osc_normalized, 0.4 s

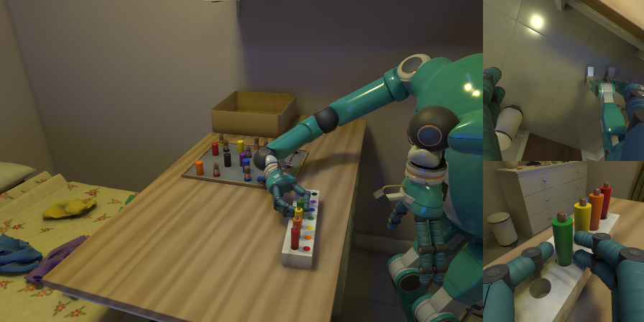R 509 53 842, -27 94 -22, 96 28 0, 21, tips 0 -19 145, 12 19 146, -12 19 146. L 375 378 955, 0 0 -100, 0 -100 0, 126, tips 0 75 145, 12 -74 147, -12 -74 147. Camera 707 899 1411, -5 -90 -44, -100 8 -4

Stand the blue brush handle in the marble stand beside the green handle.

[0.051, -0.196, 0.112, -0.208, -0.091, 0.046, 0.64, 0.000, 0.000, 0.000, 0.000, 0.000, 0.000, 0.000, 0.000, 0.000, 0.000, 0.000, 0.000, 0.000, 0.000, 0.000, -1.00, 0.000, 0.000, 0.000, 0.000, 0.000, 0.000, 0.000, 0.000, 0.000]
